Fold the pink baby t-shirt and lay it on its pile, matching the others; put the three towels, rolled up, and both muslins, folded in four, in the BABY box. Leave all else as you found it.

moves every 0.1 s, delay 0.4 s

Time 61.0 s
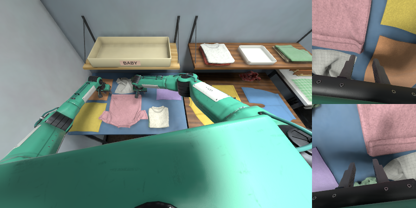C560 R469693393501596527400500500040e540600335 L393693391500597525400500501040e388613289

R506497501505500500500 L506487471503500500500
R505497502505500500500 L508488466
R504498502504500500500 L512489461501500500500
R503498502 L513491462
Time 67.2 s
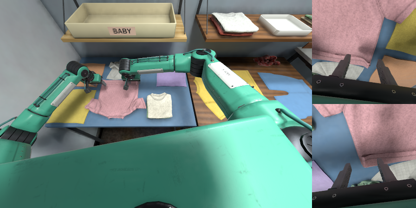C560 R460646381501594535400500501060e551576346 L403646374500594534400500501060e363604270

R494511500 L502512507
R495511500 L502511507
R495511501 L502510507
R497511503 L502509507
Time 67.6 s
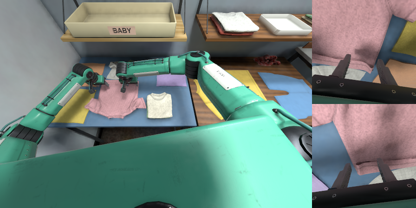C560 R456651380501594535400500501060e546578345 L404653377500594534400500501060e367607273

R499511504 L502507506
R500507502 L501504503
hold
L501499499
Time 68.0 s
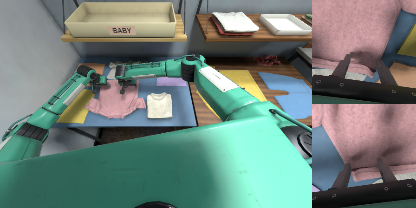C560 R453656381501594534400501501060e542581344 L404658381500594534400500501060e370608275

R501499500
R501499501 L501499501
R501499506 L501498506
R501499512 L501498512
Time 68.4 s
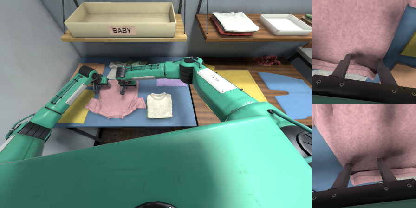C560 R453659382501594535400500501060e540583343 L404660382500594534400500501060e371609276

R501499515 L501498514501500500500
R501499514501500501500 L501499514
R501499514e494497499 L501498515
R501499515501500500500 L502498515
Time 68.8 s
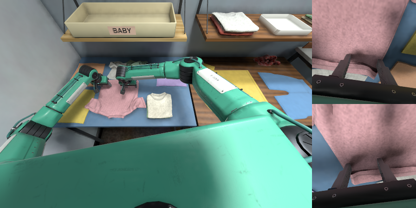C560 R453659384501594535400500500060e540583343 L404660384500594534400500501060e372609277

R501498515 L501498514
R501499514 L501499514501500500500
R501499514 L500498514
R501499513501500500500 L501498513
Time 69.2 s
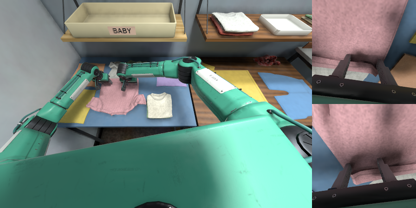C560 R453659391500594535400500501060e539583342 L404660391501594535400500501060e376609282

R501499508 L501498508
hold
hold
hold
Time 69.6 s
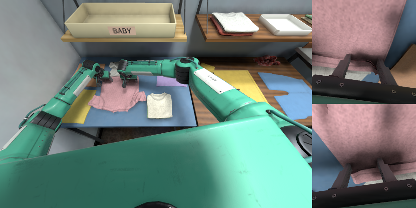C560 R453659397500594535400500501060e536583342 L404660397501593536400500501060e379608287

hold
hold
hold
hold
R502500500
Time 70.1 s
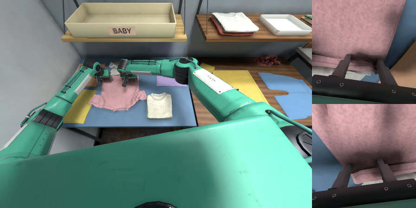C560 R453659399500593536400500501060e535583341 L404660399501593536400500501060e381607289

hold
R501499499
hold
R502499499 L502499499
R504499499 L504498499 B501502500
R507499499 L507498499 B502505500
R508500498 L508499499 B502508500
R510500498 L510500498 B502510500
R512499497 L511499497 B503511500
R514499498 L513499497 B504512500
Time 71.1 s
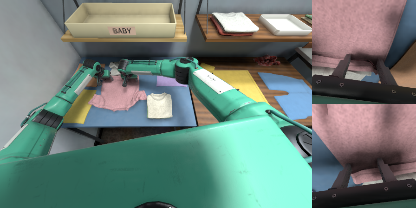C560 R453659399500593536400500501060e535583342 L405660399500593536400500501060e381607289

R515500498 L515499498 B505513500
R515500498 L516499498 B505515500
R515500497e513497503 L515499498e504500504 B504515500
R515499497 L514499497 B504514499
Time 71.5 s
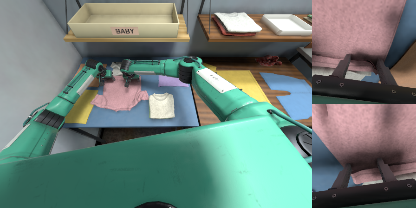C560 R457659398500593536400500501060e540583343 L409660398500593536400500501060e382608289

R514499497 L513498497 B504513499
R513500498 L514498498 B504512500
R511500498 L511499498 B503510500
R508499498 L508499498 B502507500
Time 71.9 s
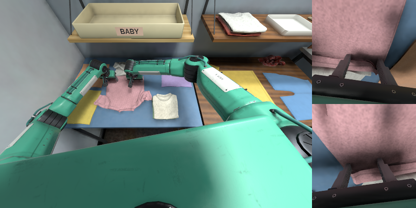C560 R463659397500593536400500501060e547582344 L415660397500593536400500501060e384609290

R506499499 L506499498 B501505500
R504500499 L504498499
R502500499
hold
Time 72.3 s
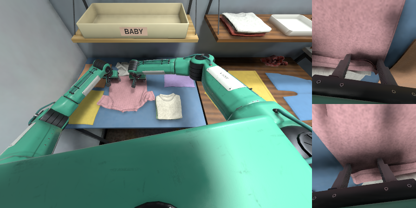C560 R469659397500593536400500500060e552581345 L420660397501593536400500501060e385609290

hold
hold
R501493496500500500540 L499492496500500500540
R500488493500500500540 L498485492500500500540
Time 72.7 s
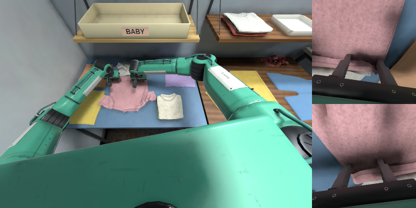C560 R470659397500593536400500501060e554582345 L422660397501593536400500501060e386610291

R500488493500500500538 L498483488500500500540
R499490495 L500485485500500500524
R499492497 L502487480
R498494498 L504488475
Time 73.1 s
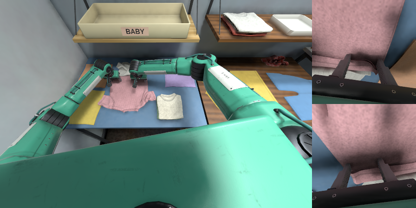C560 R470658396500593536400500501072e554581345 L421659396501593536400500501064e385609290

R496496498 L508490468
R495497498 L512491462499500500500
R494497498 L514491459
R493497499 L515493458
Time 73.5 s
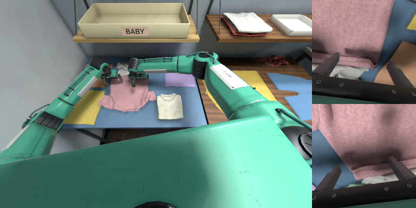C560 R469654394500593536400500501110e555579346 L421652390500593536400500501110e380609287

R492498499 L516495461499500500500e492503486
R491499499 L518497464e494502490
R488499500 L522500468499500500500e499505492
R485500500 L524502471
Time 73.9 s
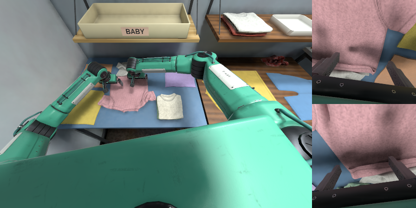C560 R467653394500593536400500501110e553579346 L425648374500593535400500501110e374611278

R482501500 L528505472
R479502500 L531508473
R478502501e471500494 L532510475
R479503501e472500493 L530510478
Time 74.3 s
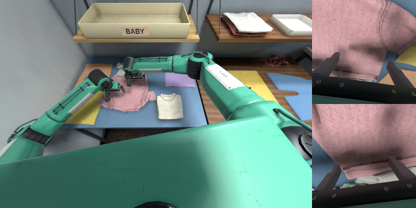C560 R462653394501593536400500501110e548579345 L433647359500594535400500500110e371612272

R483502501e479504492 L524510483
R488503501e483505493 L518510488
R494504502 L512510492
R497504501 L507509495
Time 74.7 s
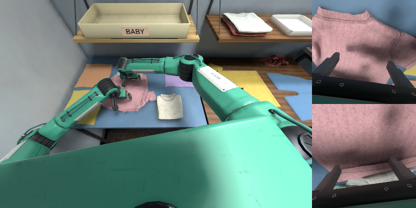C560 R453654394501593536400500501110e538580343 L445650347500594535400500500110e375618270

R498503501 L505509497
R498503502 L504509498
R499504502 L503509498
R501504502 L502509498
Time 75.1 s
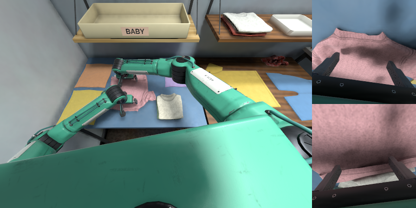C560 R447656395501593536400500501110e530581341 L453655342500594534400500500110e379622270

L501506499
hold
hold
R501499500
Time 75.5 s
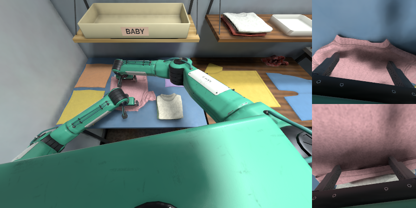C560 R446658396501593536400500501110e528582339 L455659341500594534400500501110e380624268

R501499500 L500502498
R501499500 L500502493
R501499501 L499502488
R501499502 L499502485
R501499502 L499502484
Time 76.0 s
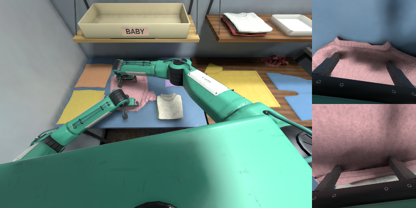C560 R446659397501593536400500501110e528583339 L455660341500594535400500501110e380624268

R501499501 L499502483
R501498501 L499502483
R500498502 L498502484
R500499502 L498502484
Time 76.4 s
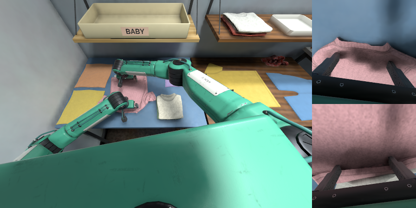C560 R446659398501593536400500501110e527583339 L454660336501594535400500501110e379625265

R501499502 L499502484
L499502484e494498493
R501499502 L499502484e494497493
R501499502 L499502484
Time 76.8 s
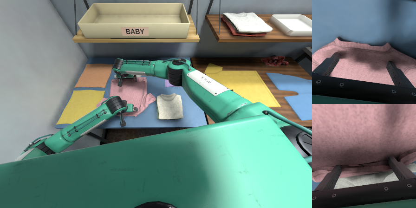C560 R446659399501593536400500501110e527583339 L453660330501594535400500501110e377625261

R501499502 L499502483
L499502483
R501499501 L498502484
R501499502 L499502485
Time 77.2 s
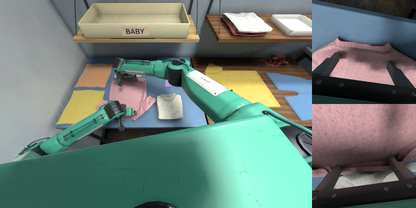C560 R446659400500593536400500500110e526583339 L452660324500594535400500501110e374624258

L500502490
hold
hold
hold
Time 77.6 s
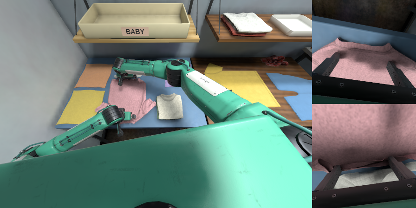C560 R446659401501593536400500501110e525583338 L451660318500594535400500501110e372624254

hold
R502500506
R502500512501500501500
R502500512502500501500
R502499509
R502497505
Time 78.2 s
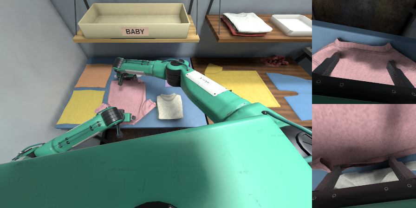C560 R446659401501593536400501501110e525583338 L451660316500594535400500500110e371624252

R502495502
R503491501
R503488501
R502485501
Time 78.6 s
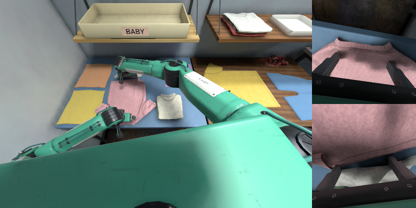C560 R447659406500593537400500501110e522583337 L451660316500594535400500500110e371624252

R501484500
R501489499
R502496499
hold
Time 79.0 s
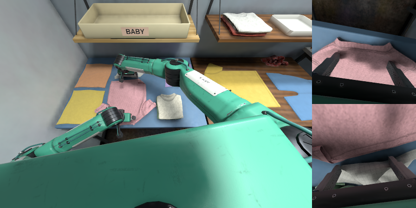C560 R447656407500593537400500501110e524582338 L451660316500594535400500501110e371624252

hold
R506496493500500500492
R510493487e518494508
R513493485499500500492 L501502498
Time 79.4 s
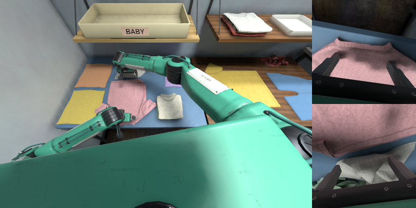C560 R447652408500593537400500501110e525580339 L451660316500594535400500501110e371624252

R513495484
R512498482499500500492
R513499480499500500500
R514503476498500500492
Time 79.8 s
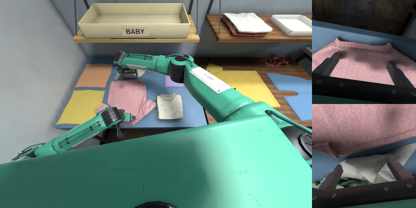C560 R449651405500593538400500501102e530579341 L451661316500594535400500501110e372624252

R515507473
R514510475499500500492e518504502
R512512480499500500500
R508512489499500500492
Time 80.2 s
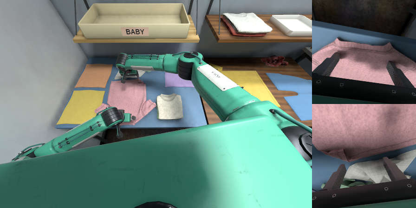C560 R454650398500593536400500501086e539578344 L451661316501594535400500501110e371624252

R505512496
R503509500500500500492
R503506501
R505503502500500500492
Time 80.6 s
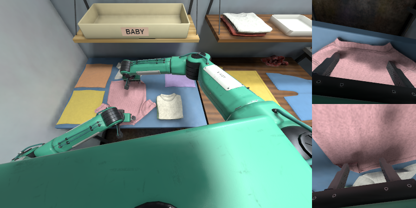C560 R460654387500594535400500500070e547580345 L451661316500594535400500501110e371624252

R507500504
R508499506500500500492
R509499509
R511499510500500500492
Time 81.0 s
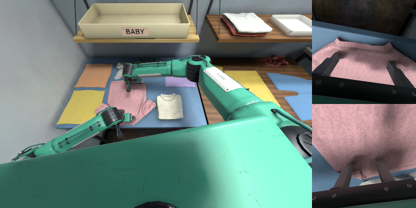C560 R461658387500594535400500500054e548583345 L451661316500594535400500501110e371624252

R512499511
R512499512500500500492
R512499512
R512500512500500500492e505497501
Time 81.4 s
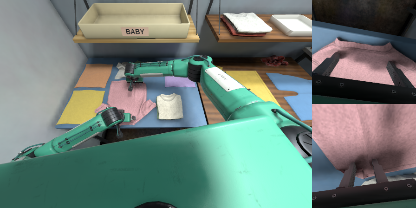C560 R465659390500594534400500501038e550583345 L451661316500594535400500501110e371624252

R512500512
R512499511500500500494
R513499512501500500500
R513500513502500500497
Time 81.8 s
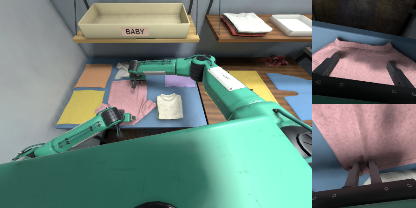C560 R469659395500594534400500500022e554583345 L451661316500594535400500501110e371624252

R513500513
R512499512501500500507
R512499512502500500500
R511499510
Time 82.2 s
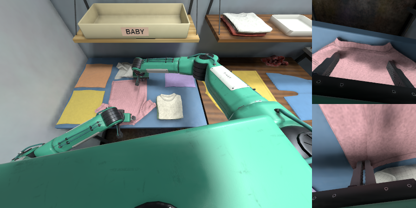C560 R475659401500594535400500500006e557581346 L451661316500594535400500501110e371624252

R509499508
R506494506
R504488504e502492502
R503483502e503489503
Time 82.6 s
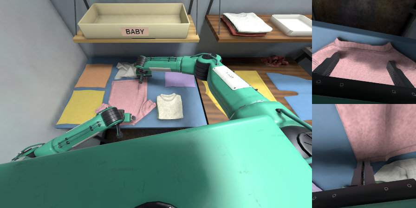C560 R480659406500593537400500500004e559581346 L451661316500594535400500501110e371624252

R503482501
R501485497
R499488493499500500500
R496489488498500500500
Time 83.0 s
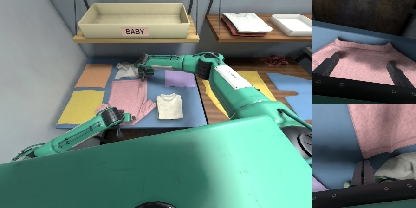C560 R482657409500593537400500500004e561580346 L451660316500594535400500501110e371624252

R494491484497500500500
R496495489
hold
R501500499
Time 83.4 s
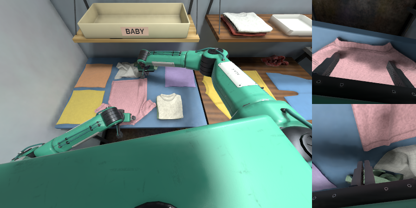C560 R483650408500593537400500500004e563576347 L451660316500594535400500501110e371624252

hold
R501499499
hold
L501497499
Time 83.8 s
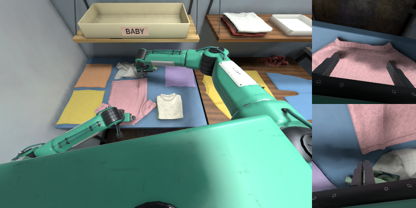C560 R481648404500594534400500500004e563575347 L451660316500594535400500501110e371624252

L502489500
L502481502
L502477503
L502482502
hold
L501498499
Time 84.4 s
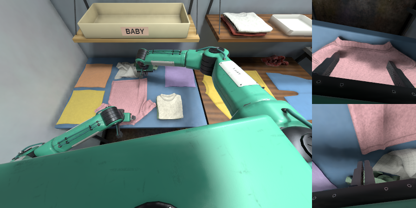C560 R481648404500594534400500500004e563575347 L451658316500594534400500501110e371624253

hold
hold
R500502498500500500528 L515493507500500500492
R499504498 L530488515e528508533
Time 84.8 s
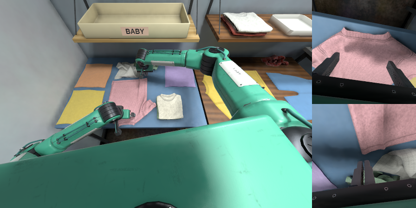C560 R481648404500594534400500500004e563575347 L452652317500594534400500501110e372623256

R500505499 L535488518500500501492
R500504499 L533490518
R499503497 L531492518500500500492
R499502497 L529494517
R500502498 L528495517500500500492
